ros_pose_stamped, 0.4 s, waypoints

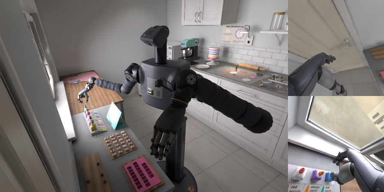R 235 -768 198, 4 -5 -100, 78 -62 6, 29, tips 15 25 124, 24 69 125, 7 69 125, -10 41 64, -22 40 57. L 465 324 474, 0 0 -100, -100 0 0, 96, tips 15 12 123, 21 -106 124, 4 -106 125, -13 -107 122, -28 -104 102. Base. Camera 809 578 860, -64 -63 -44, -67 74 -7
right_pose: {position: {x: 0.2347, y: -0.7684, z: 0.1976}, orientation: {x: 0.900, y: 0.435, z: 0.004, w: 0.032}}
right_gripper: {position: 0.0285}
right_thumb: {thumb_x: 0.0147, thumb_y: 0.0253, thumb_z: 0.1240}
right_index: {index_x: 0.0236, index_y: 0.0689, index_z: 0.1251}
right_middle: {middle_x: 0.0065, middle_y: 0.0687, middle_z: 0.1247}
right_ring: {ring_x: -0.0099, ring_y: 0.0405, ring_z: 0.0643}
right_little: {little_x: -0.0217, little_y: 0.0403, little_z: 0.0568}
left_pose: {position: {x: 0.4654, y: 0.3240, z: 0.4741}, orientation: {x: -0.707, y: 0.707, z: 0.000, w: 0.000}}
left_gripper: {position: 0.0960}
left_thumb: {thumb_x: 0.0151, thumb_y: 0.0120, thumb_z: 0.1231}
left_index: {index_x: 0.0211, index_y: -0.1057, index_z: 0.1242}
left_middle: {middle_x: 0.0040, middle_y: -0.1062, middle_z: 0.1253}
left_ring: {ring_x: -0.0125, ring_y: -0.1069, ring_z: 0.1215}
left_little: {little_x: -0.0281, little_y: -0.1044, little_z: 0.1022}
base: {forward: 0.0000, left: 0.0000, turn_left: 0.000}

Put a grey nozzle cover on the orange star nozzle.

right_pose: {position: {x: 0.2962, y: -0.6338, z: 0.2262}, orientation: {x: 0.826, y: 0.563, z: 0.000, w: 0.024}}
right_thumb: {thumb_x: 0.0148, thumb_y: 0.0254, thumb_z: 0.1240}
right_index: {index_x: 0.0236, index_y: 0.0690, index_z: 0.1250}
right_middle: {middle_x: 0.0065, middle_y: 0.0688, middle_z: 0.1247}
right_ring: {ring_x: -0.0094, ring_y: 0.0401, ring_z: 0.0647}
right_little: {little_x: -0.0208, little_y: 0.0393, little_z: 0.0593}
left_pose: {position: {x: 0.4655, y: 0.3241, z: 0.4741}, orientation: {x: -0.707, y: 0.707, z: 0.000, w: 0.000}}
base: {forward: 0.0001, left: 0.0000, turn_left: 0.000}
